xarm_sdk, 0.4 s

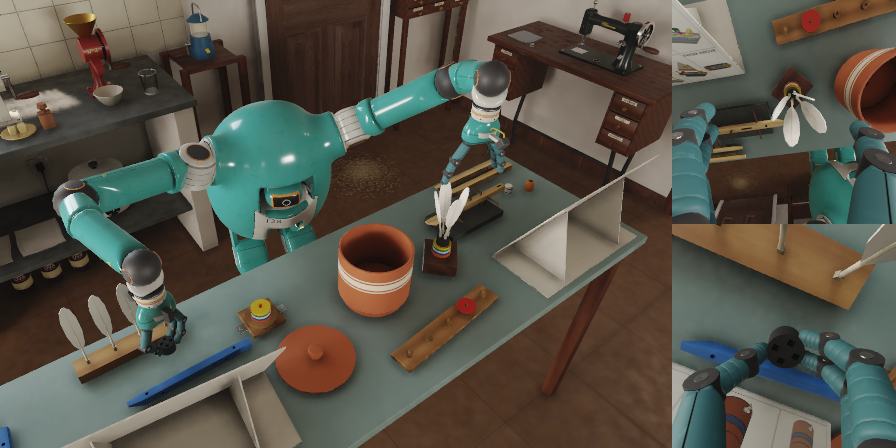R 508 -414 66, 0 -1 -100, -60 80 -1, 27, tips 0 -22 145, 12 22 146, -12 21 146. L 505 352 318, -1 0 -100, 0 -100 0, 126, tips 0 75 145, 12 -74 147, -12 -74 147. Base. Camera 1309 -354 1007, -70 31 -64, 40 92 0
right.set_servo_cartesian([508.4, -413.8, 65.6, -179.4, -0.2, -142.8])
right.set_gripper_position(179)
right.move_thumb(0.0, -22.0, 144.9)
right.move_index(11.5, 22.0, 146.2)
right.move_middle(-11.5, 21.3, 146.1)
left.set_servo_cartesian([504.7, 352.1, 318.1, -179.8, 0.4, 0.1])
left.set_gripper_position(850)
left.move_thumb(0.0, 75.1, 145.4)
left.move_index(11.5, -74.1, 146.5)
left.move_middle(-11.5, -74.1, 146.5)
base.move(0.0, 0.0, 0.0)

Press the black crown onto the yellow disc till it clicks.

right.set_servo_cartesian([497.8, -348.7, 77.6, -179.7, -0.3, -140.0])
right.set_gripper_position(80)
right.move_thumb(0.0, -1.7, 136.8)
right.move_index(11.5, 6.4, 140.7)
right.move_middle(-11.5, 5.7, 140.4)
left.set_servo_cartesian([504.8, 352.1, 317.7, -179.8, 0.4, 0.1])
base.move(0.1, 0.3, 0.0)
